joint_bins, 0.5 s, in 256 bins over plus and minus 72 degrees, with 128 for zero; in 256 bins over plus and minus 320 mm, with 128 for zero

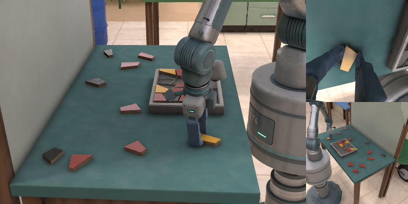R joints -21 30 117 -9 46 -111, 435 123 21, -17 -19 -97, -64 -73 26, 34. Torso joints 140. Base. Camera 870 1006 604, -29 -85 -45, -94 33 -2

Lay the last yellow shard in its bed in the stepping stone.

139 112 139 132 134 135 83 128 128 128 128
